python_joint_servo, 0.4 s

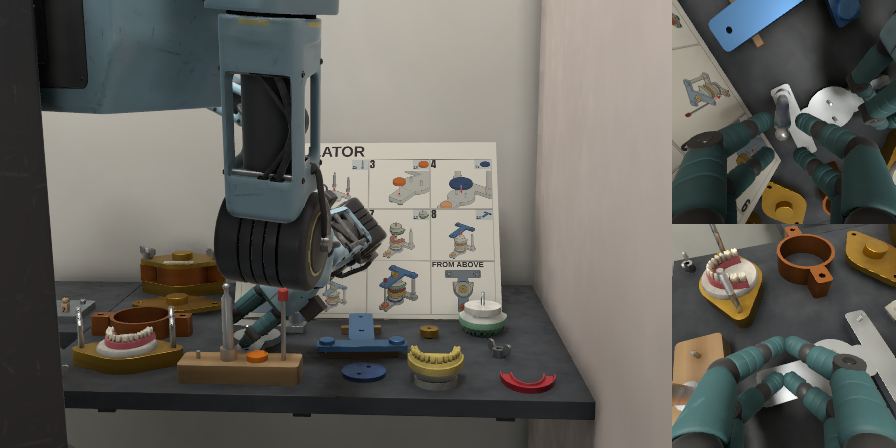R joints 1 -6 -26 82 44 -82 1, 312 95 40, -25 70 -66, 94 34 0, 0, tips 19 -5 130, 19 8 131, -19 6 129, -19 -7 129. L joints 77 35 -109 97 -105 66 -103, 430 130 95, -1 1 -100, -99 -17 1, 18, tips 18 17 130, 19 -17 131, -19 -17 131, -19 17 131. Torso joints 873. Base. Camera -428 -743 398, 73 65 -19, 66 -75 -1
right.servo_j([0.013, -0.104, -0.448, 1.426, 0.763, -1.426, 0.013])
right.gripper.move(0.000)
right.move_thumb(0.019, -0.005, 0.130)
right.move_index(0.019, 0.008, 0.131)
right.move_middle(-0.019, 0.006, 0.129)
right.move_ring(-0.019, -0.007, 0.129)
left.servo_j([1.338, 0.609, -1.900, 1.701, -1.840, 1.158, -1.791])
left.gripper.move(0.018)
left.move_thumb(0.018, 0.017, 0.130)
left.move_index(0.019, -0.017, 0.131)
left.move_middle(-0.019, -0.017, 0.131)
left.move_ring(-0.019, 0.017, 0.131)
torso.move(0.873)
base.move(0.000, 0.000, 0.000)

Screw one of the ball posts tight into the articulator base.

right.servo_j([0.015, -0.105, -0.448, 1.405, 0.762, -1.417, 0.003])
right.move_thumb(0.019, -0.004, 0.130)
right.move_index(0.019, 0.003, 0.129)
right.move_middle(-0.019, 0.004, 0.128)
right.move_ring(-0.019, -0.003, 0.129)
left.servo_j([1.272, 0.616, -1.830, 1.749, -1.906, 1.204, -0.681])
left.gripper.move(0.019)
left.move_thumb(0.019, 0.018, 0.130)
left.move_middle(-0.019, -0.016, 0.131)
left.move_ring(-0.019, 0.016, 0.131)
